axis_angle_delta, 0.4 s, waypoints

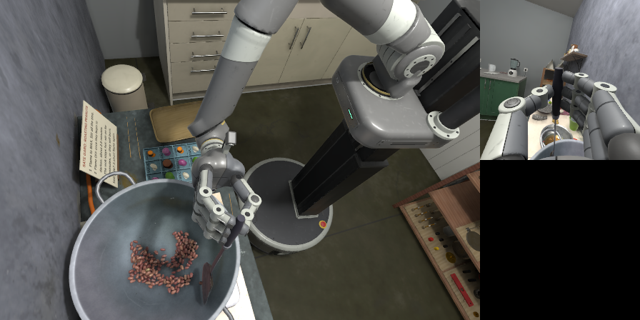R 533 382 477, -7 96 26, 99 3 17, 9, tips 0 -22 175, 30 11 178, 0 11 178, -30 10 177. Base. Camera 615 505 950, -21 -47 -86, -98 11 18

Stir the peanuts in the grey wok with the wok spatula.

position: 2.5 -0.1 -3.8; rotation: -0.42 -0.83 -0.36 7.5; gripper: 0.0; thumb: 0.0 2.8 -1.3; index: 0.0 -1.5 -0.7; middle: 0.0 -1.9 -0.9; ring: 0.0 -1.5 -0.7
